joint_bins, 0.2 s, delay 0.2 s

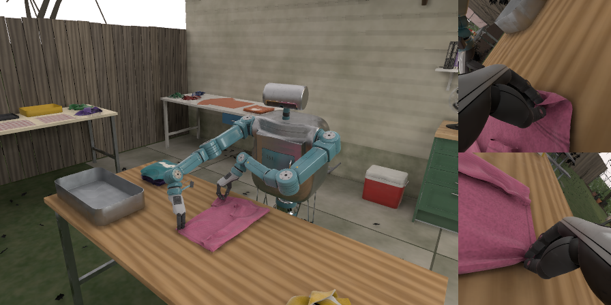R joints 82 10 -64 23 92 -58 -55, 695 -143 818, 0 0 -100, 57 82 0, 0, tips 16 42 123, 21 55 125, 4 55 124. L joints 74 -7 -92 100 29 -88 78, 385 -159 833, 0 -1 -100, -89 45 0, 0, tips 16 -41 123, 22 -56 125, 5 -56 124. Torso joints 246. Base. Camera 1425 732 1576, -72 -60 -34, -65 76 2

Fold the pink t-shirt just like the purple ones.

129 129 127 133 126 127 133 0 128 128 128 128 128 128 128 128 128 135 136 137 138 140 132 119 1 128 128 128 128 128 128 128 128 128 128 128 128 128
